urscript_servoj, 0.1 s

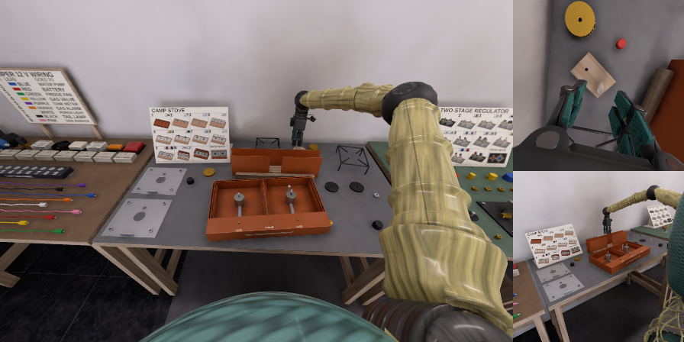R joints 108 42 44 61 -60 -69 -59, 919 -520 99, 0 0 -100, -92 40 0, 50. Torso joints 679. Base. Head -18 43. Camera 130 -27 693, 70 -23 -68, -31 -95 0
servoj([1.8848, 0.7309, 0.7693, 1.0603, -1.0484, -1.1991, -1.0218])
rq_move(141)
set_torso([0.679])
set_base([0.000, 0.000, 0.0000])
set_head([-0.3125, 0.7435])

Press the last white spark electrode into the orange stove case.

servoj([1.8833, 0.7327, 0.7681, 1.0612, -1.0495, -1.1953, -1.0224])
set_base([0.000, 0.000, -0.0002])
